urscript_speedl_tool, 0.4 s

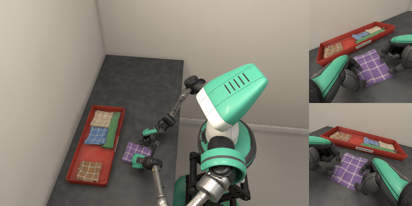R -49 1339 886, -13 91 -39, -96 -1 28, 19, tips 15 23 124, 15 71 125, 6 43 75, -10 40 66, -22 39 59. L -78 1338 791, 11 91 39, 96 1 -28, 18, tips 15 -24 124, 15 -71 126, 6 -43 74, -10 -40 66, -21 -39 60. Base. Camera 2229, 0 74 68, 100 0 0

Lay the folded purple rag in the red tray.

speedl(in_tool([-0.008, 0.005, 0.028, 0.00, 0.00, 0.00]), a=5) # right
rq_move(205) # right
set_thumb([0.000, 0.000, 0.000]) # right
set_index([0.000, 0.000, 0.000]) # right
set_middle([0.000, 0.000, 0.000]) # right
set_ring([0.000, 0.000, 0.000]) # right
set_little([0.000, 0.000, 0.000]) # right
speedl(in_tool([-0.010, -0.004, 0.027, 0.00, 0.00, 0.00]), a=5) # left
rq_move(206) # left
set_thumb([0.000, 0.000, 0.000]) # left
set_index([0.000, 0.000, 0.000]) # left
set_middle([0.000, 0.000, 0.000]) # left
set_ring([0.000, 0.000, 0.000]) # left
set_little([0.000, 0.000, 0.000]) # left
set_base([0.000, 0.000, 0.000])
